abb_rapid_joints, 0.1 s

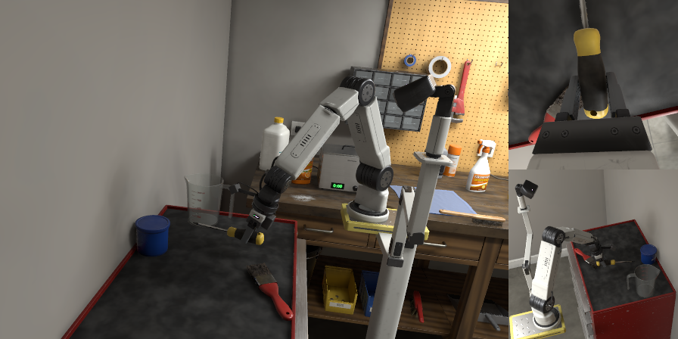R joints -44 25 110 -29 36 81, 479 284 75, 35 -6 -94, -25 -97 -3, 33. Camera 399 1307 617, 7 -94 -32, -99 -11 8
MoveAbsJ [-44.2,25.1,109.9,-28.9,36.0,81.0], vmax, fine, tool0;
g_MoveTo 32.7;

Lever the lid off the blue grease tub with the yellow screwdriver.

MoveAbsJ [-43.5,26.2,109.0,-31.8,31.5,70.2], vmax, fine, tool0;
g_MoveTo 0.0;
